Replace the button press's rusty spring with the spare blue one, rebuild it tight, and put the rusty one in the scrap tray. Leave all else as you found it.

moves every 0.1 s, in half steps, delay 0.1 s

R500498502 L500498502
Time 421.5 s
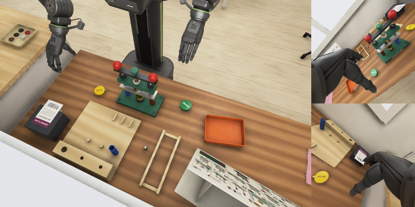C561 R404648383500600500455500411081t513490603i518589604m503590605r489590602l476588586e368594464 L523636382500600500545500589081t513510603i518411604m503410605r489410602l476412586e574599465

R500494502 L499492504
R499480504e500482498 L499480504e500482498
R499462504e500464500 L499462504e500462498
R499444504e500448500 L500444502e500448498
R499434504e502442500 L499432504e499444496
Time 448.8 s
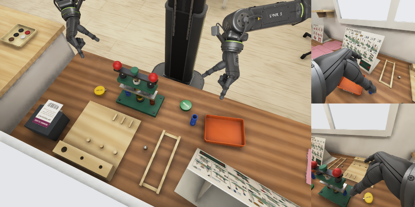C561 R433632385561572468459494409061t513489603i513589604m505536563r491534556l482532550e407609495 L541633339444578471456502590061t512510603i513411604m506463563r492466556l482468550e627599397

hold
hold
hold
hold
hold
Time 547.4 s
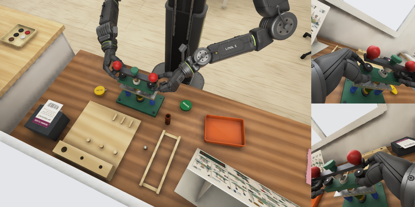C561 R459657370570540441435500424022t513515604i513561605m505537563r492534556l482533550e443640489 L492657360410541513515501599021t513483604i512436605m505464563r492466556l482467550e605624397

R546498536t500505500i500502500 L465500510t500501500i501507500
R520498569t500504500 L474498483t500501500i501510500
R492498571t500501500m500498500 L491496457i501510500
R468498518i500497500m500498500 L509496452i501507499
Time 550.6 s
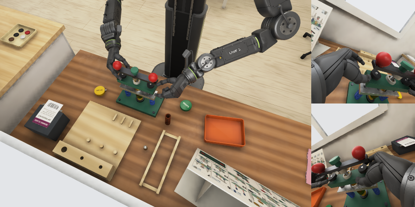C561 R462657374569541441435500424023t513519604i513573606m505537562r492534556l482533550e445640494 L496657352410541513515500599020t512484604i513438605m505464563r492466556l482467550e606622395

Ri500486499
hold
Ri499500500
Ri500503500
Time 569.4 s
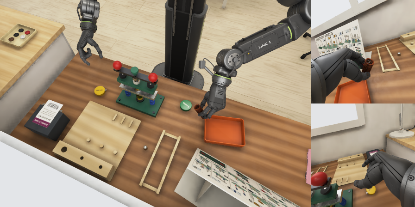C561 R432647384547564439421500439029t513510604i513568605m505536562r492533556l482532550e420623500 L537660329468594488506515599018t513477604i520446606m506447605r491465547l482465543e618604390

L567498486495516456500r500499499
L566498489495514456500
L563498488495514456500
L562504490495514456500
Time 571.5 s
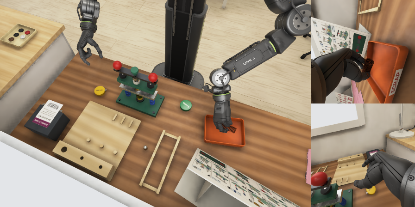C561 R432647384547564439421500439029t513510604i513568605m505536562r492533556l482532550e420623500 L562683324554578470548500588018t513477604i520446606m506447605r491464547l482465543e609610386

L501544504
L501548504
L501540502
L501530502t501494499i499504499
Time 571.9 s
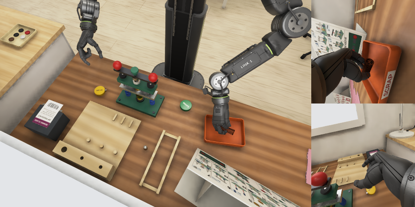C561 R432647384547564439421500439029t513510604i513568605m505536562r492533556l482532550e420623500 L562689324554579471548500588018t513477604i520446606m506447605r491464547l482465543e607613386

L501516502t500498500i500501500m500501500
Lt500501500i500499500m500499500
Lt500501500i500499500m500498500
L501500502t500502500i500498500m500498500
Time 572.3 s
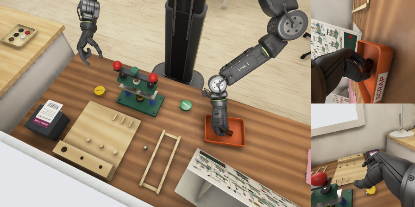C561 R432647384547564439421500439029t513510604i513568605m505536562r492533556l482532550e420623500 L562693324554579470548500588020t513478605i520445606m506446605r491464547l482465543e606615387

Lt500502500i500497500m500497500
Lt500505500i500493500m500493500r500501501l500500501
Lt500508500i500491500m500490500r500501503l501502502
Lr500501506l500501504
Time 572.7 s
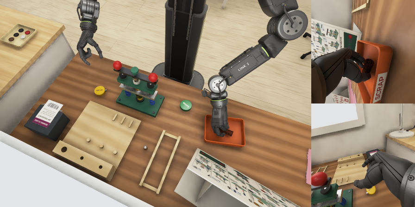C561 R432647384547564439421500439029t513510604i513568605m505536562r492533556l482532550e420623500 L562694324554579470548500588027t513481605i520441606m506442605r491465547l482465543e605616387

Lt500503500r500501505l500501503
Lt500501500
Lr500500502l500500503
L499496502r500500502
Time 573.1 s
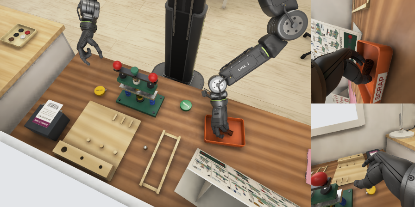C561 R432647384547564439421500439029t513510604i513568605m505536562r492533556l482532550e420623500 L562694324554579470548500588040t513487605i520434606m506434605r492466553l482467547e605616387

L493486506
L488470510501500502500r500500502l501500501
L485450513502496506500
L488434516504490513500
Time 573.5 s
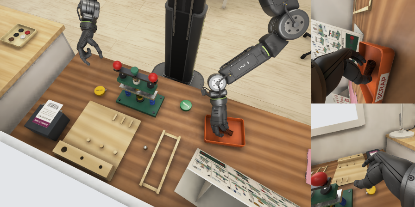C561 R432647384547564439421500439029t513510604i513568605m505536562r492533556l482532550e420623500 L561691325553579471548500588040t513487605i520434606m506434605r492466555l482467549e606615387

L501428512506484521500l500500501
L517430509509478529500
L529436506510476533500
L533438505508474535500
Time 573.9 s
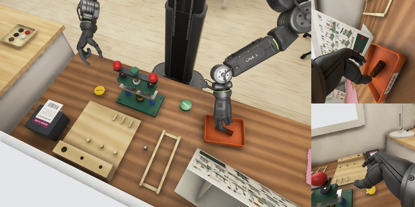C561 R432647384547564439421500439029t513510604i513568605m505536562r492533556l482532550e420623500 L561680327545586478540502592040t513487605i520434606m506434605r492466556l482467550e612609387

L535440504508474535500
L535440504508474535500
L535440504510474535500
L535440504511474536500
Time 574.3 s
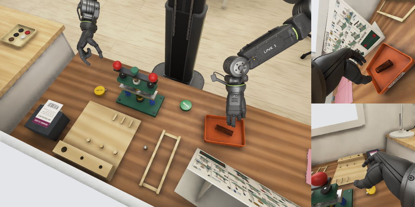C561 R432647384547564439421500439029t513510604i513568605m505536562r492533556l482532550e420623500 L566670328529595489525504597040t513487605i520434606m506434605r492466556l482467550e620600389

L535440504509474537500
L535442506508474535500
L531448505507476531500
L526456505507480525500
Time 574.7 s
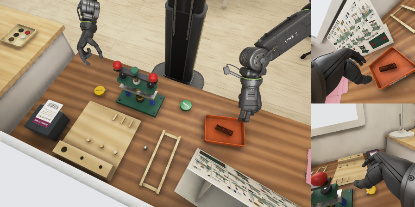C561 R432647384547564439421500439029t513510604i513568605m505536562r492533556l482532550e420623500 L572661329510599497509502600040t513487605i520434606m506434605r492466556l482467550e627588391

L516470504505488517500
hold
hold
hold
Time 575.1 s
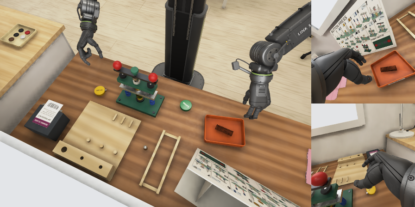C561 R432647384547564439421500439029t513510604i513568605m505536562r492533556l482532550e420623500 L574656329500600500502500600040t513487605i520434606m506434605r492466556l482467550e630580393

hold
hold
hold
hold
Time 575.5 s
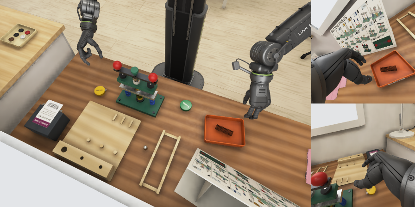C561 R432647384547564439421500439029t513510604i513568605m505536562r492533556l482532550e420623500 L574656329500600500502500600040t513487605i520434606m506434605r492466556l482467550e630580393

hold
hold
hold
hold
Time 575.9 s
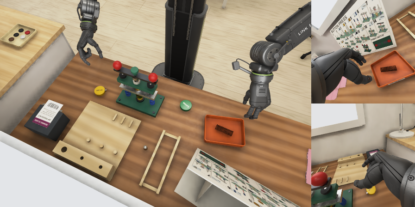C561 R432647384547564439421500439029t513510604i513568605m505536562r492533556l482532550e420623500 L574656329500600500502500600040t513487605i520434606m506434605r492466556l482467550e630580393

done
